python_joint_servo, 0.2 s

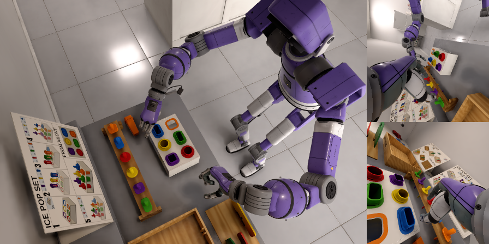R joints 78 29 -41 88 56 -55 -15, 651 -69 141, 32 13 -94, 62 72 31, 29, tips 15 16 124, 15 77 125, 6 44 74, -10 40 66. L joints 81 50 -25 88 97 -84 -92, 581 248 242, 60 -15 -79, 24 97 0, 32, tips 15 -14 124, 15 -80 126, 7 -43 74, -10 -40 66. Torso joints 424. Base. Camera 788 426 1234, -23 -38 -90, -89 45 3
right.servo_j([1.354, 0.498, -0.718, 1.527, 0.980, -0.967, -0.261])
right.gripper.move(0.029)
right.move_thumb(0.015, 0.016, 0.124)
right.move_index(0.015, 0.077, 0.125)
right.move_middle(0.006, 0.044, 0.074)
right.move_ring(-0.010, 0.040, 0.066)
left.servo_j([1.409, 0.867, -0.437, 1.529, 1.701, -1.464, -1.602])
left.gripper.move(0.032)
left.move_thumb(0.015, -0.014, 0.124)
left.move_index(0.015, -0.080, 0.126)
left.move_middle(0.007, -0.043, 0.074)
left.move_ring(-0.010, -0.040, 0.066)
torso.move(0.424)
base.move(0.000, 0.000, 0.000)

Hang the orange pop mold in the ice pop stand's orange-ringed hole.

right.servo_j([1.349, 0.534, -0.643, 1.384, 1.100, -0.978, -0.169])
right.gripper.move(0.030)
left.servo_j([1.405, 0.866, -0.438, 1.528, 1.700, -1.462, -1.604])
left.move_middle(0.007, -0.044, 0.073)
left.move_ring(-0.010, -0.041, 0.065)
torso.move(0.425)
